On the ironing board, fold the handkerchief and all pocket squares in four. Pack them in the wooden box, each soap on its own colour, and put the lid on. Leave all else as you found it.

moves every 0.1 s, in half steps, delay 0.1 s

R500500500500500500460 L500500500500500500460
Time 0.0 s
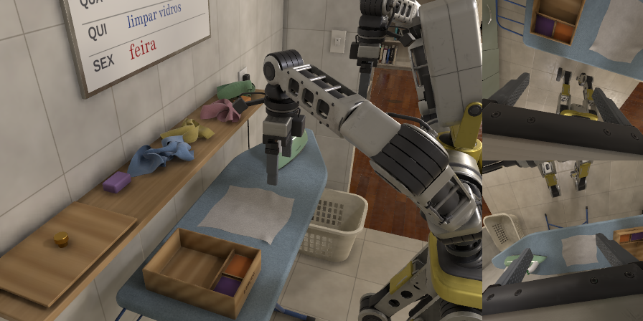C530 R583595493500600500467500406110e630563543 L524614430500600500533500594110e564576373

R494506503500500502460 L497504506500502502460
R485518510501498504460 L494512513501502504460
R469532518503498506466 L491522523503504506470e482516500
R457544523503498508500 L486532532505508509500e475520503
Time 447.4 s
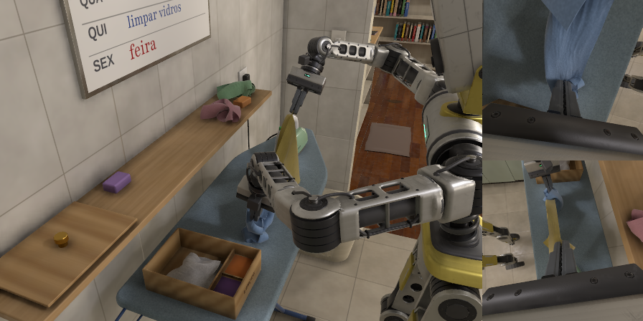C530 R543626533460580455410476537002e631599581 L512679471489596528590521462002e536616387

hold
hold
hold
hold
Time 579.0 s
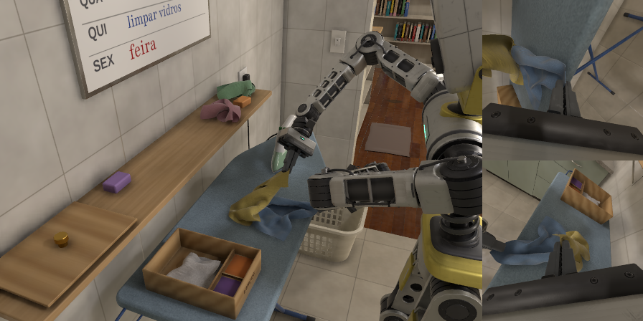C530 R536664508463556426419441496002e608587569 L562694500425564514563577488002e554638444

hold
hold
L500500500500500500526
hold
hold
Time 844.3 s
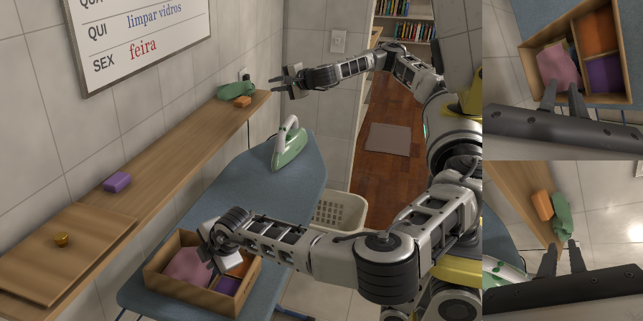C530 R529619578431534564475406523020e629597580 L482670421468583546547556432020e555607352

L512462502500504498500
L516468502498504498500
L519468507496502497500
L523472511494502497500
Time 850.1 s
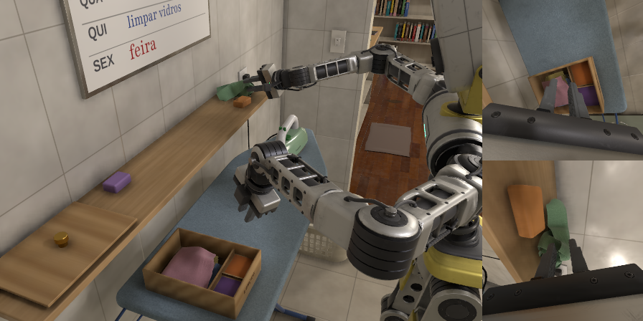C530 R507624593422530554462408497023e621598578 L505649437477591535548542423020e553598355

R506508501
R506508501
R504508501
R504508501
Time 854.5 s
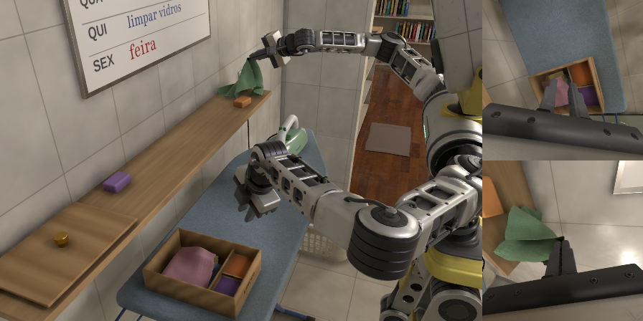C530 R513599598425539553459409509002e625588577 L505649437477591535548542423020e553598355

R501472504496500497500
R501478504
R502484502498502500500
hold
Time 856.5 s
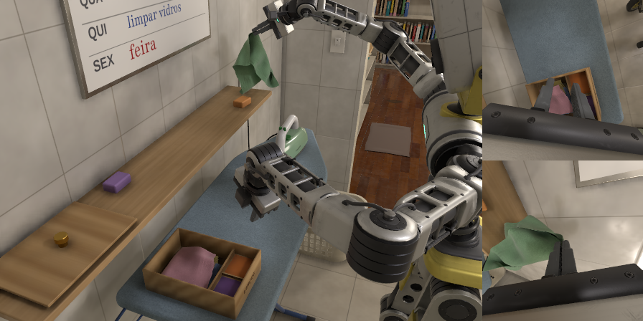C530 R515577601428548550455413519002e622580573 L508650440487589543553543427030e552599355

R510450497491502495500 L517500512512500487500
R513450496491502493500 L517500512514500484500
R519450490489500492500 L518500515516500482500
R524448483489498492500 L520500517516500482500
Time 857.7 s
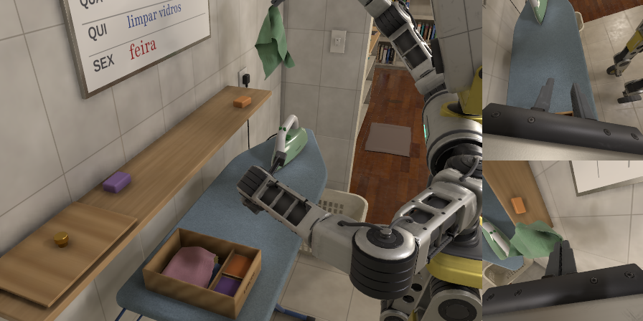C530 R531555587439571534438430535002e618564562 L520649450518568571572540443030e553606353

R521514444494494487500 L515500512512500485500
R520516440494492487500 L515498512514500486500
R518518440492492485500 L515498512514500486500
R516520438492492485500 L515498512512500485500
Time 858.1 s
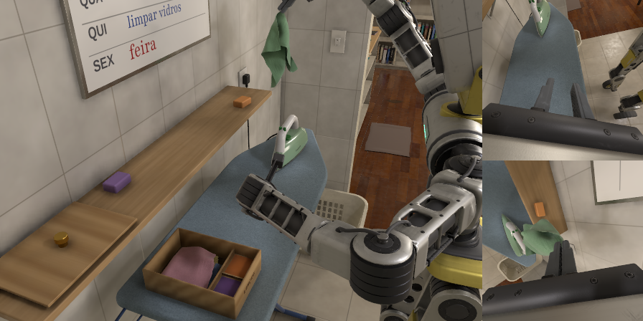C530 R536558574445579527429439535002e620563562 L524649453525559577576537447030e553608353

R516520438494494487500 L515498512512500485500
R516520440494494487500 L513498510512500487500
R515520444494494485500 L513498510510498487500
R515520446496496485500 L511498509510498487500
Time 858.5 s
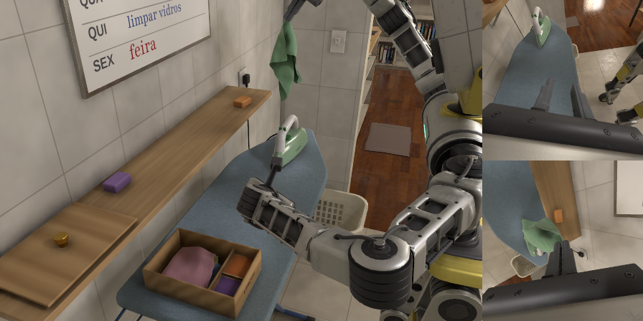C530 R539562561452585520422448534002e619563561 L527648455531549582580533450030e553611353

R515522448496498487500e499494494 L511498509509500489500
R515522448495498489500e499494494 L511498509511500489500
R513524447495498489500e499494494 L511498509511500489500
R513524447493500489500e501488490 L511498509509500489500e502518500
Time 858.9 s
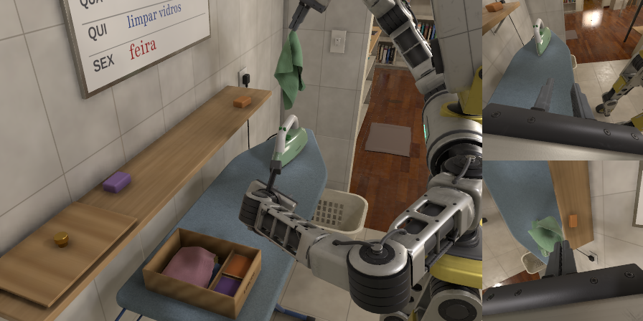C530 R542567549460590517417456534002e618561560 L529648457534540585583529453030e553613353

R513526449493500489500e499488490 L511498509509500489500e502522500
R513528449495500489500 L511498508509498489500e504518499
R511530449495500489500 L509498507509498489500e504516499
R509530449496500487500 L509498507510500487500e502518502
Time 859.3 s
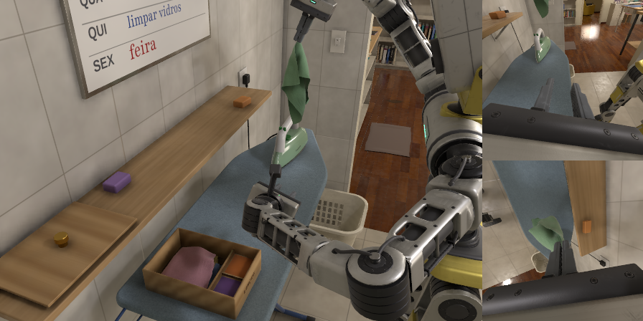C530 R545573538467593513414464535002e618560558 L532648459536531588586526456030e554617353

R509530451496500487500e494490485 L509498509510500487500e502522502
R510532451495500489500e498486484 L509498509509500489500e504522503
R510530451495500489500 L513498510509500489500e504522503
R510530451495502489500 L513496510512500487500e504522503
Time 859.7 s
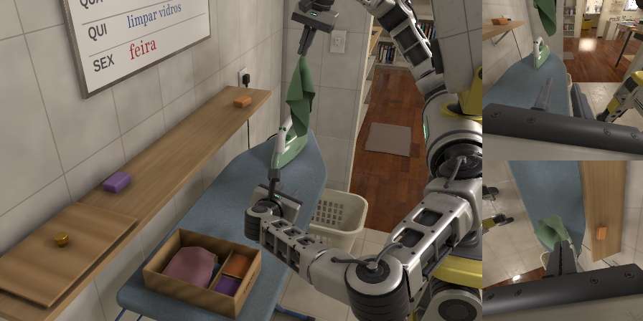C530 R547580527475596510411473537002e616558556 L534647461539521590588521457030e554622354

R508532453495502489500 L513498510512500485500e506526503
R508532453495500489500 L513498510512498485500e508532503
R508534453493500489500 L513496510514498484500e509536505
R508534453494500487500 L515496512514500484500e511542508
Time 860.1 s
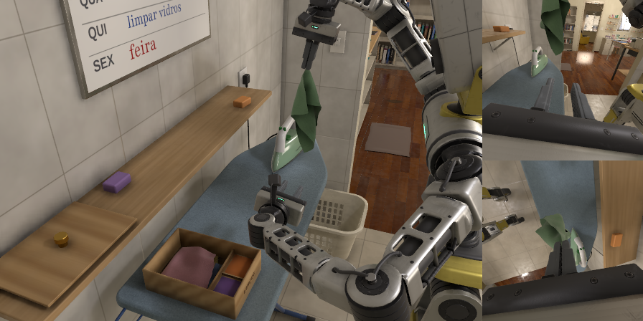C530 R549587516484598507409482538002e612558553 L537647463540508591590515460030e555627355

R505534458496500487500 L513498512514500484500e513544508
R505532462495500489500 L513498510514500486500e515542508
R504524470495500493500 L509496507509500489500e513534508
R503516480497500496500 L507498505507498493500e509522505
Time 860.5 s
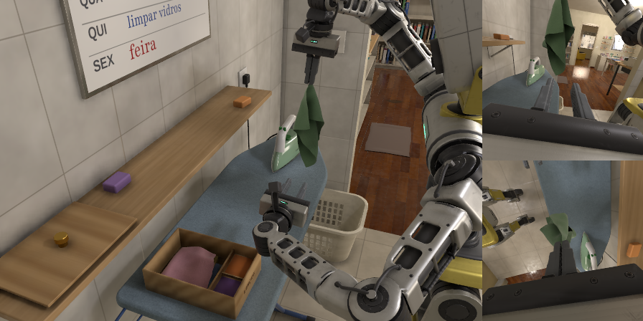C530 R550594507492600503408491539002e608559550 L539646465540494592592508461030e558636356

R503510490 L503500504e506512503
L502500502500500498500
L500500500
hold
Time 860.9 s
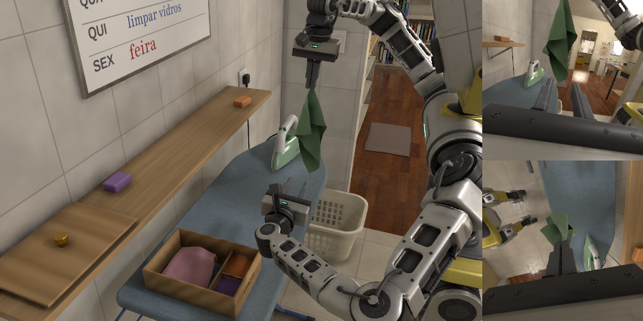C530 R550596505493600502408493539002e607559550 L540646466539492592592506461030e560640357

hold
hold
hold
hold
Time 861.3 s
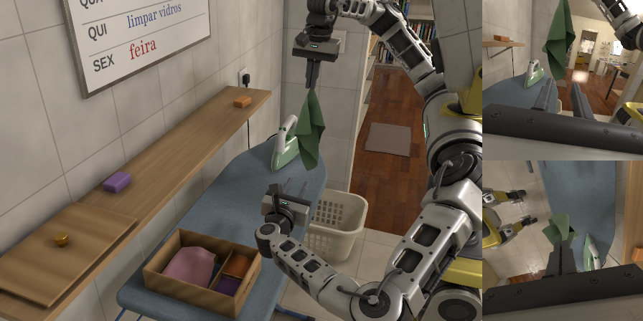C530 R550596505493600502408493539002e607559550 L540646466539492592592506461030e560639357

hold
hold
hold
hold
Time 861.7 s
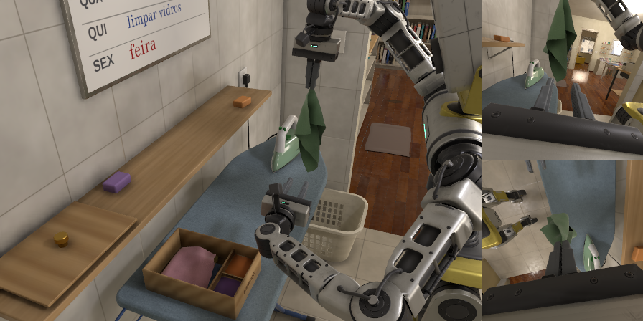C530 R550596505493600502408493539002e607559550 L540646466539492592592506461030e560639357

hold
hold
hold
hold
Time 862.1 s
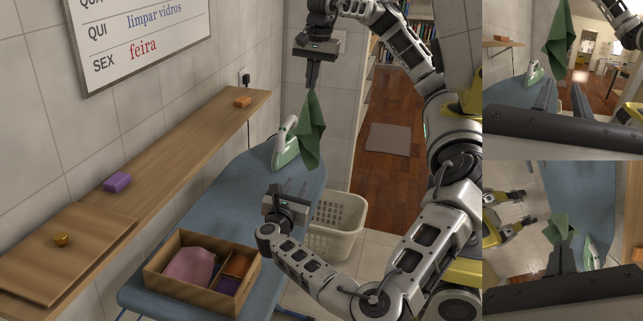C530 R550596505493600502408493539002e607559550 L540646466539492592592506461030e560639357

hold
hold
hold
hold
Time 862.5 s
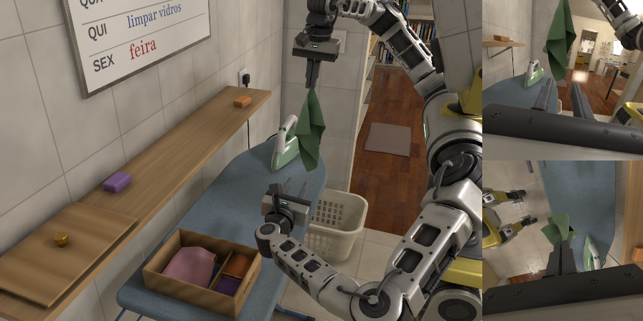C530 R550596505493600502408493539002e607559550 L540646466539492592592506461030e560639357

hold
hold
hold
hold
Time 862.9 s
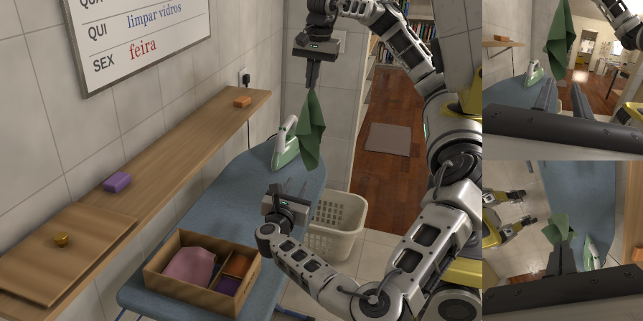C530 R550596505493600502408493539002e607559550 L540646466539492592592506461030e560639357

hold
hold
hold
hold
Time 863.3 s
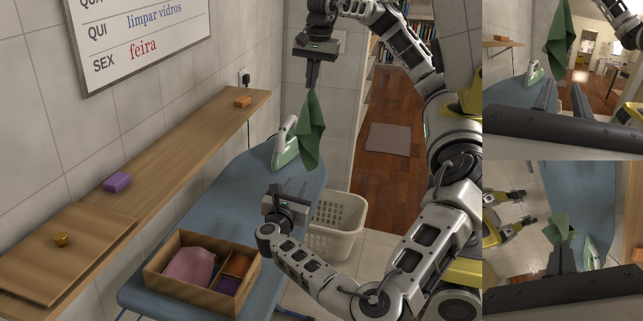C530 R550596505493600502408493539002e607559550 L540646466539492592592506461030e560639357

hold
hold
hold
hold
hold
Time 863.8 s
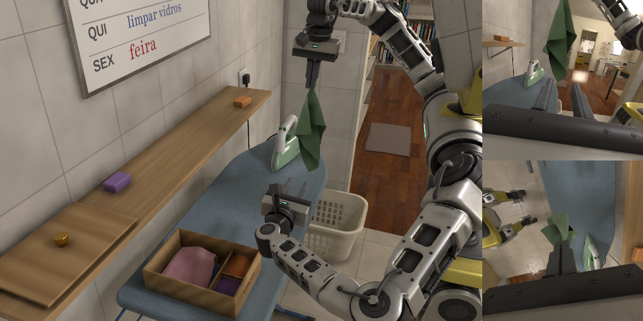C530 R550596505493600502408493539002e607559550 L540646466539492592592506461030e560639357

hold
hold
hold
hold
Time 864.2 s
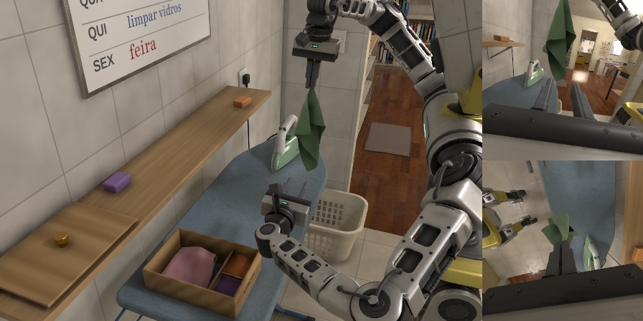C530 R550596505493600502408493539002e607559550 L540646466539492592592506461030e560639357

R500500498500504500500 L500498502
R503500496500510500500 L502496502
R504498497500516500500 L501494504502500500500e503512504
R506498497500522498500 L501492504e505516505
R509500495500526498500 L503492506e503512504
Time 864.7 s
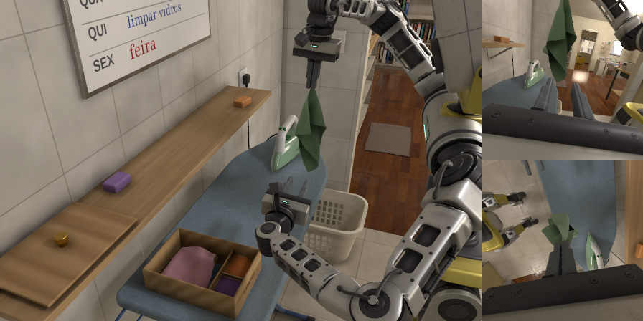C530 R551596505493600503411493545002e607558549 L540645466539491592592507461030e560640357

R509500493500528500500 L503492506e501510506
R509500493500528500500 L503490506502500498500e501510506
R509500495500528500500 L503490508e501510506
R507500495500530500500 L503488508e501510506
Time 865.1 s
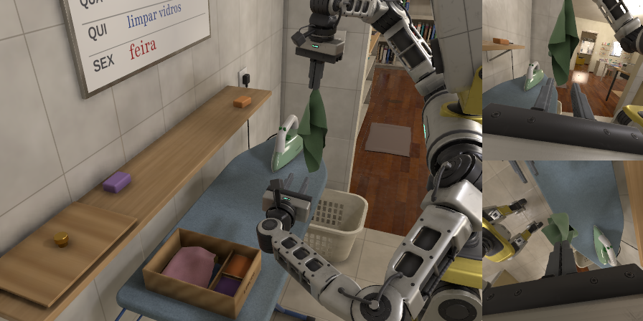C530 R552596503495600504422493562002e608557548 L541643468539490592592507461030e560643358

R509498495500530500500 L503488508502500500500e501508506
R509498495502528500500 L503488508e501508506
R507500495502528500500 L503488508e501510508
R507500495500528500500 L503488508e501510508
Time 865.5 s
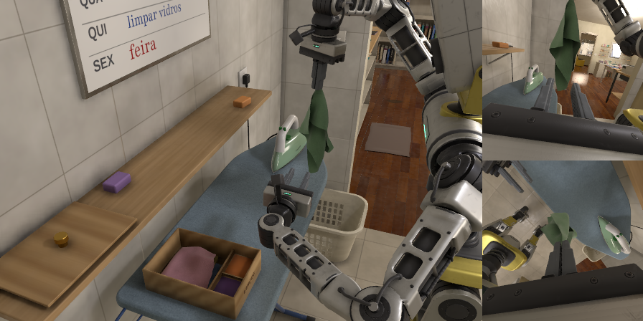C530 R554595502496600506438493578002e609554546 L542640470539489591592507462030e561645360

R509500495500528500500 L503488508502500498500e499508508
R509500495500528500500 L503486508e499510508
R507500495500530500500 L505486509502500500500e501512510
R507500495500530500500 L505486511502502500500e501510510
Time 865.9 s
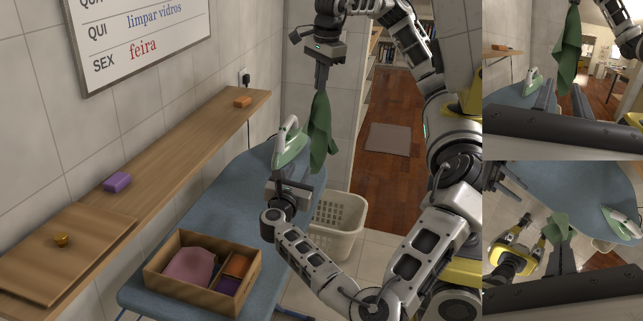C530 R556595501497600507456493589002e611553545 L542638471539488591592507462030e561647361

R507500495500528500500 L503484510e498510512
R507500495500528500500 L503484510502500500500e499510510
R509500495500528500500 L505486511502500498500e501510510
R509500495500528500500 L505486511502500498500e501510510
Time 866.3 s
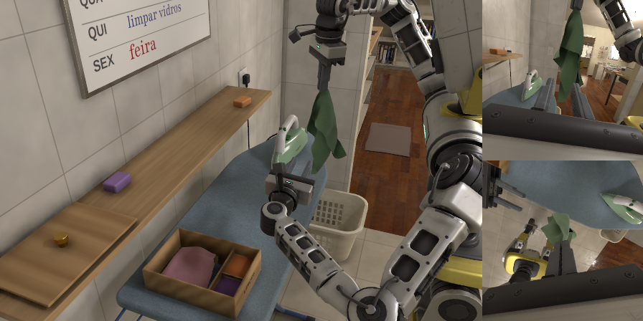C530 R557595500499600507477493597002e612551543 L543634474540487591592507461030e561649364

R509500495500528500500 L505484511e501510510
R507500495500528500500 L505484511502500500500e498510512
R507500495500528500500 L503484510e498510512
R507500495500530500500 L502484512502500498500e498510514
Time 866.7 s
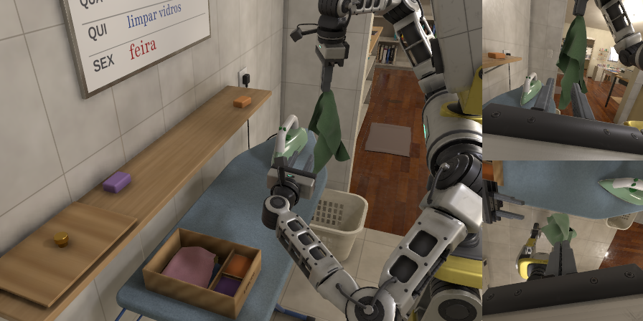C530 R559596499500600507498493600002e614549542 L544631476540485591592507461030e561651366

R507498495500530500500 L504482513502500498500e498508514
R507500495500526500500 L505484511502500500500e500510514
R506500497500524500500 L503486508502500500500e500510512
R506500499500518500500 L503490506
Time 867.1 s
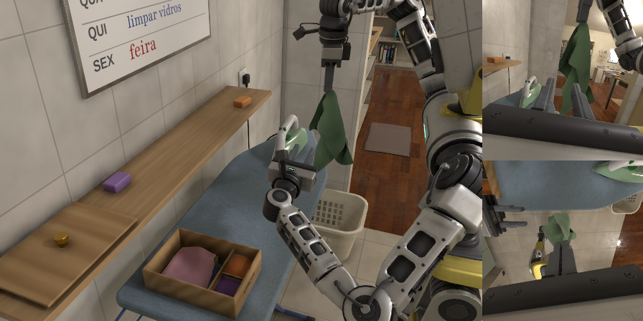C530 R561595498502600507520493598002e615547540 L545627479539484590592507461030e560653369

R504500499500512500500 L503492506
R502500498500508500500 L501494504
hold
hold
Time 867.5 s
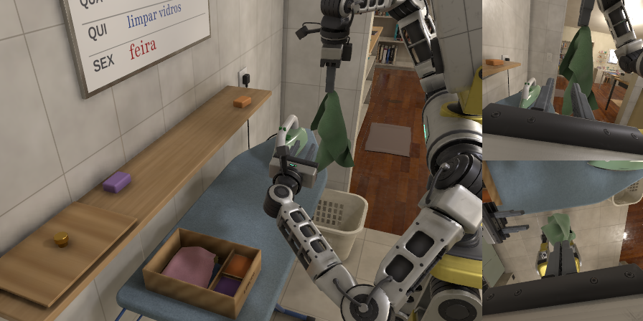C530 R562595497502600507530493595002e616546539 L545625480540483590592507461030e560654371

hold
hold
hold
hold
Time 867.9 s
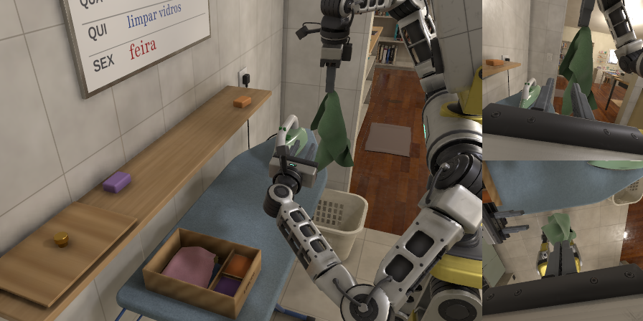C530 R562595497502600507530493595002e616546539 L545625480539483590592507461030e560654371

hold
hold
hold
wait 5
L501500504502500500496
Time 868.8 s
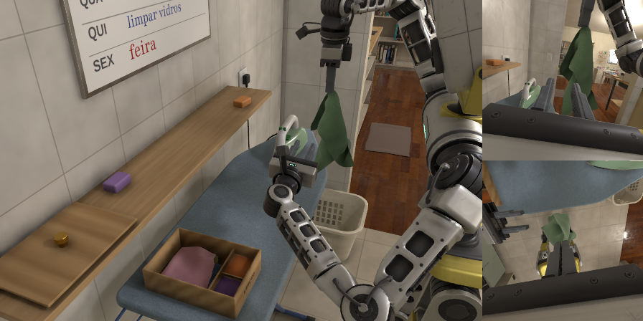C530 R562595497502600507530493595002e616546539 L545625480539483590592507461030e560654371

L503500510
L504498517
L505496521
L507498523
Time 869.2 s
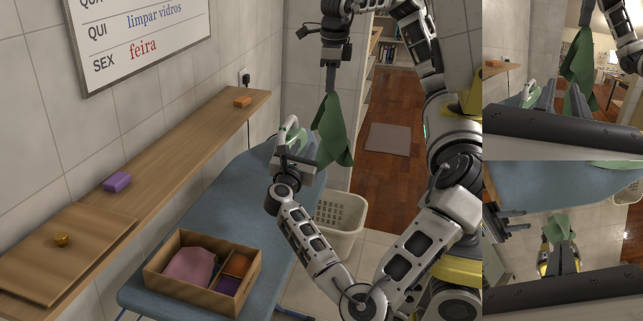C530 R562595497502600507530493595002e616546539 L546625482539482590592508461026e559654372

L509498525
L509496525
L509496525
L509496525
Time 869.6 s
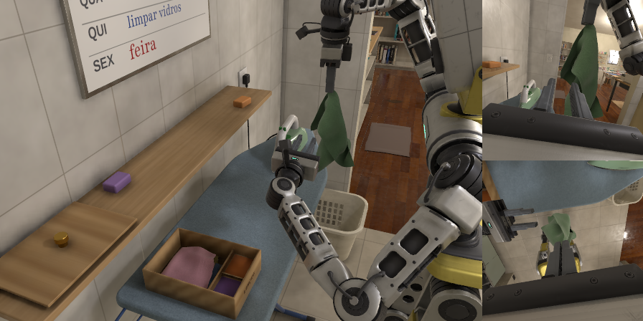C530 R562595497502600507530493595002e616546539 L548625487540482590592508461026e558655376

L509496527
L509496525e488494517
L509496525
L511496526
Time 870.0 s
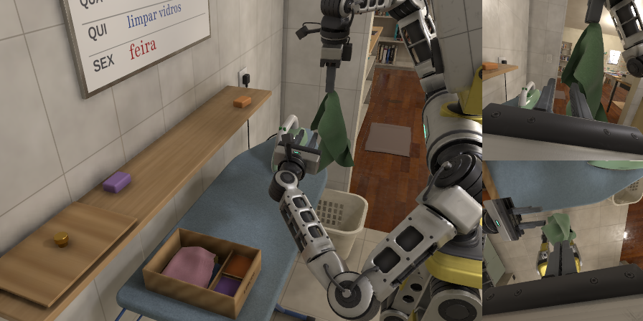C530 R562595497502600507530493595002e616546539 L550624493540482590592508461026e556655380

L511496526
L509496523
L507498521
L508498515
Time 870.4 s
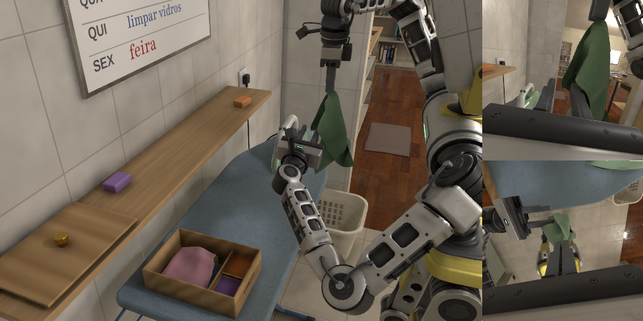C530 R562595497502600507530493595002e616546539 L552623498539482590592508461026e554655385

L507498511
hold
hold
hold
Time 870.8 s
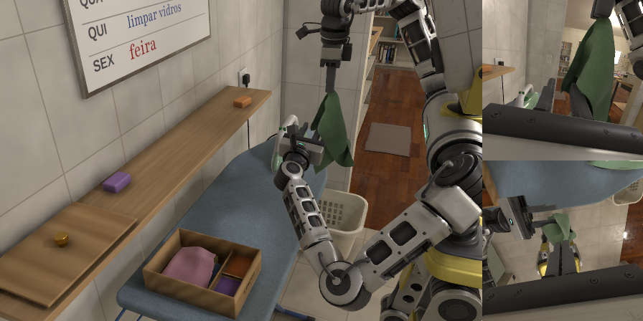C530 R562595497502600507530493595002e616546539 L553622501540482590592508461026e553655387

L500500502500500500495
L502502502
L504502503500500500495
L504502503
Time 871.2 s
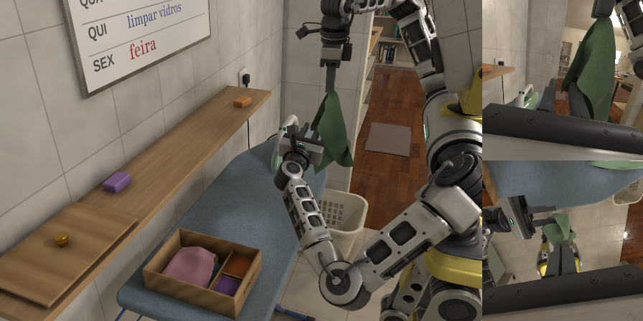C530 R562595497502600507530493595002e616546539 L553623501539482590592508461016e553655387

L502500502500500500495
hold
L500500500500500500497
hold
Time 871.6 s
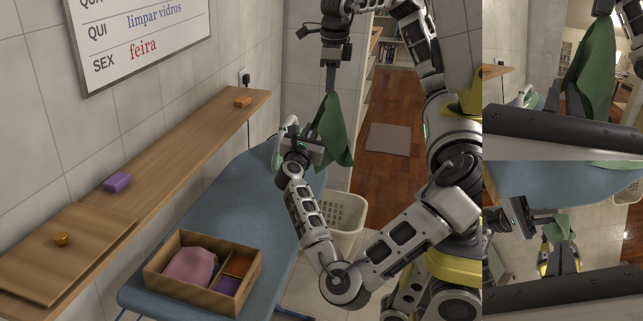C530 R562595497502600507530493595002e616546539 L554623502539482590592508461007e554655387

L500500500500500500497
hold
hold
hold
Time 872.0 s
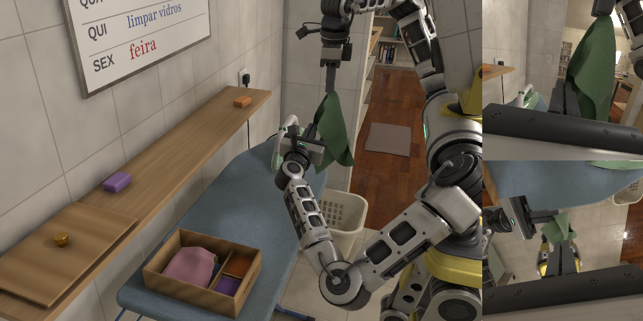C530 R562595497502600507530493595002e616546539 L554623502539482590592508461002e554655387

L500500500500500500497
hold
hold
L500500500500500500504
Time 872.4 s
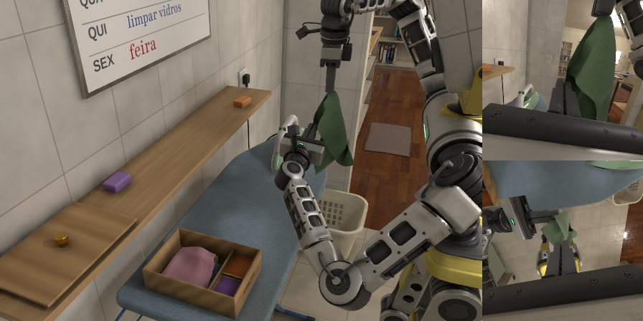C530 R562595497502600507530493595002e616546539 L554623502539482590592508461002e554655387

hold
hold
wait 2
R498500502500496502500 L498498498498500500500
R498500502500490502500 L499498496494500501500
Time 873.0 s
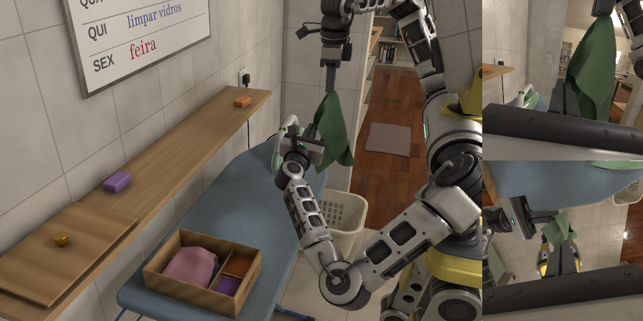C530 R561595497502600507530493595002e616546539 L554623502539483590592507461002e554655387

R498502502499484504500 L497496494492500503500
R498504502501480506500 L497494490489500505500
R497502504501476508500 L496492487487498504500
R497502504501474508500 L494490487487498504500
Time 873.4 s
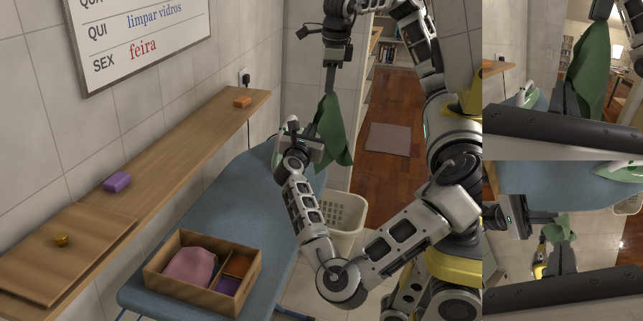C530 R561596498497600508518493598002e616547541 L553622500539490591592507461002e551651385

R497502504499474508500 L496490487487500504500
R496504503499474506500 L495490489487500504500e480458481
R495502505501474508500 L496488487487498506500e482456482
R497502504501474508500 L496488487485500506500e484458484
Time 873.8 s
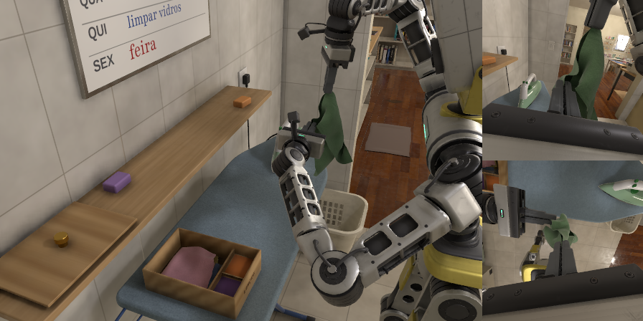C530 R560596499491599506501494600002e618549544 L552620498539499592592506461002e547643380

R497502504499474508500 L498488486485500506500
R496502503497474508500 L494488487485498506500
R496504503497474508500 L494486485483498506500
R497502504497474510500 L494486483483500506500
